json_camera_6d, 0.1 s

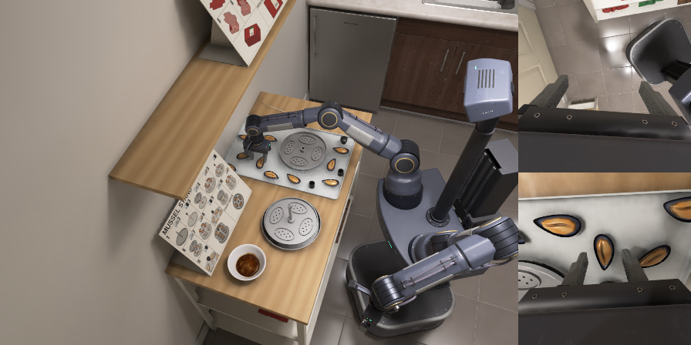R -2 -64 1832, 9 58 81, -95 -20 25, 52. L 354 444 1274, 2 54 84, 57 -70 43, 110. Base. Camera 1503, -10 -58 -81
{"right": {"position": [-0.002, -0.064, 1.832], "rotation": [-0.311, 0.788, -0.532, -0.946, -0.202, 0.253], "gripper": 0.052}, "left": {"position": [0.354, 0.444, 1.274], "rotation": [-0.821, -0.470, 0.325, 0.571, -0.697, 0.434], "gripper": 0.110}, "base": [0.000, 0.000, 0.000]}

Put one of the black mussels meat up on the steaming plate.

{"right": {"position": [-0.002, -0.064, 1.832], "rotation": [-0.311, 0.788, -0.532, -0.946, -0.202, 0.253], "gripper": 0.052}, "left": {"position": [0.354, 0.444, 1.274], "rotation": [-0.821, -0.470, 0.326, 0.571, -0.697, 0.434], "gripper": 0.110}, "base": [0.000, 0.000, 0.000]}
